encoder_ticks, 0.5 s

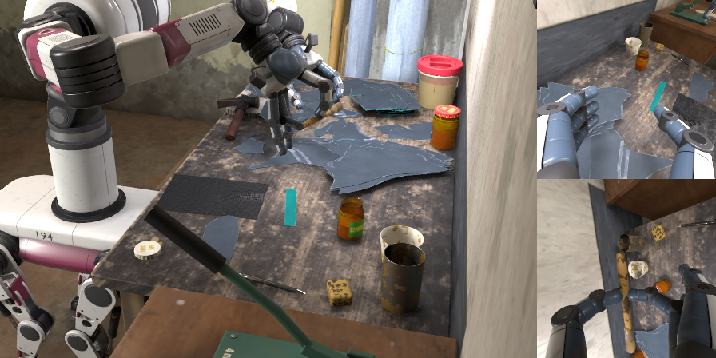R joints 124 51 88 115 56 88 71, 692 -270 293, 67 -22 -71, -72 3 -69, 6, tips 0 -14 128, 23 79 145, 0 9 130, -23 87 141. L joints 151 35 25 123 140 -14 -119, 625 97 186, 51 -64 -57, -78 -62 0, 79, tips 0 49 145, 23 -48 147, 0 -47 147, -23 -48 147. Torso joints 103. Camera 883 -1345 771, -22 85 -48, 97 26 1
3454,2630,3047,3361,2690,3046,2854,6,0,-14,128,23,79,145,0,9,130,-23,87,141,3769,2447,2333,3442,3643,1884,689,79,0,49,145,23,-48,147,0,-47,147,-23,-48,147,103

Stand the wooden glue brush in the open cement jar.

3505,2515,2929,3332,2522,3050,2609,0,0,-8,125,23,78,145,0,-2,124,-23,89,140,3769,2447,2333,3442,3644,1885,689,80,0,50,145,23,-48,147,0,-48,147,-23,-48,147,103
